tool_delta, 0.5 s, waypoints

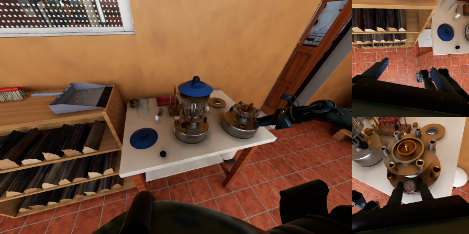R 410 396 432, -52 71 48, 68 1 73, 38. L -437 197 110, 1 91 42, 100 0 -3, 110. Base. Camera 489, 0 64 77, 100 0 0

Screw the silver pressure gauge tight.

R502500501551500449500 L500500500 B500500500
